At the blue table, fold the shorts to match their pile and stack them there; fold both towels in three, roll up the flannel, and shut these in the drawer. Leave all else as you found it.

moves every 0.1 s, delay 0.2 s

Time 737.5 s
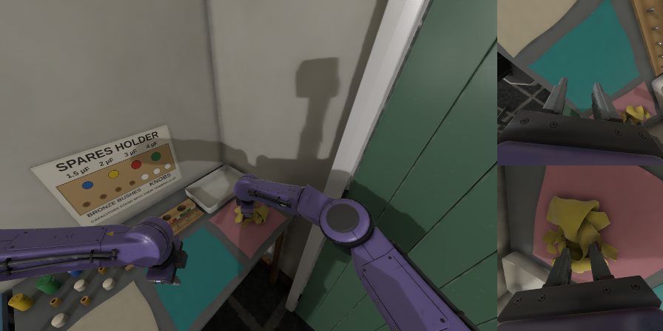C536 R502658383503595531490531406024e552577305 L452637311499599517501483599044e380555268 E500536

hold
hold
R500500500500500500490
R500500500500500501490
R500500500500500501495
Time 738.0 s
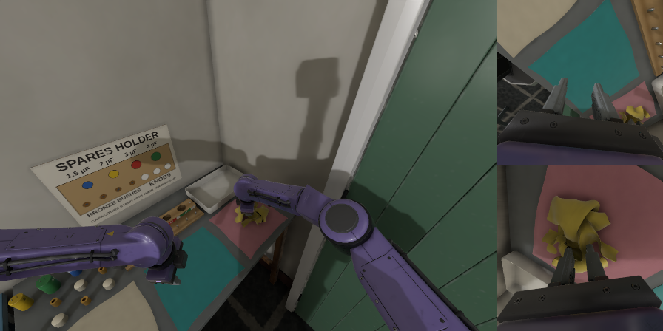C536 R502658383504595531491531405014e551577305 L452637311499599517501483599044e380555268 E500536

hold
hold
R500499500500501500495
hold
R500500500
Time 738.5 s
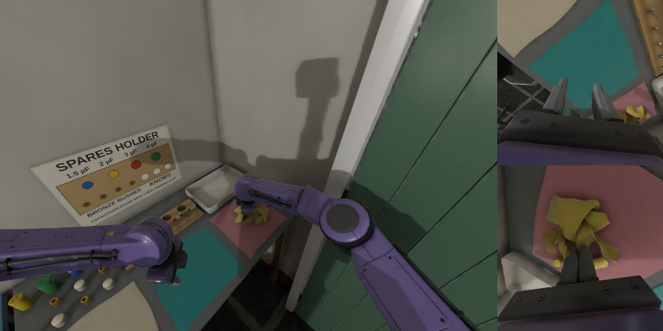C536 R502658383503595531490531405002e552577305 L452637311499599517501483599044e380555268 E500536

hold
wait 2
R500496500
R501492500
R501488500500499499500
R501488500
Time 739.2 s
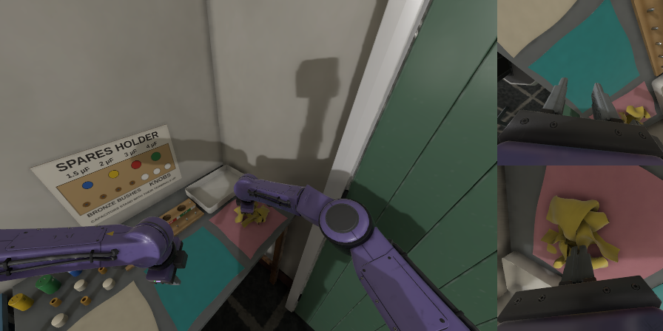C536 R502658383503595531490531406002e551577305 L452637311499599517501483599044e380555268 E500536

R500488500
R500488500499500500500
R501485499
R501483498
R501481498e507490500
